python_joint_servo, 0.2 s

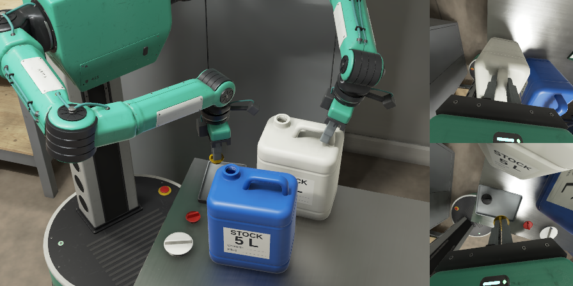R joints 91 8 -101 104 -91 80 -152, 453 79 126, -1 0 -100, 93 -37 -1, 4. L joints 104 39 -107 77 117 -90 -109, 653 256 239, -23 -16 -96, 58 -81 0, 22. Torso joints 642. Camera 1541 -655 1339, -62 41 -67, 58 82 -3
right.servo_j([1.584, 0.139, -1.755, 1.814, -1.592, 1.392, -2.654])
right.gripper.move(0.004)
left.servo_j([1.809, 0.684, -1.861, 1.346, 2.048, -1.574, -1.904])
left.gripper.move(0.022)
torso.move(0.642)

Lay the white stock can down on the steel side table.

right.servo_j([1.524, 0.130, -1.811, 1.786, -1.666, 1.340, -2.656])
right.gripper.move(0.000)
left.servo_j([1.804, 0.682, -1.865, 1.344, 2.050, -1.569, -1.907])
left.gripper.move(0.000)
torso.move(0.641)
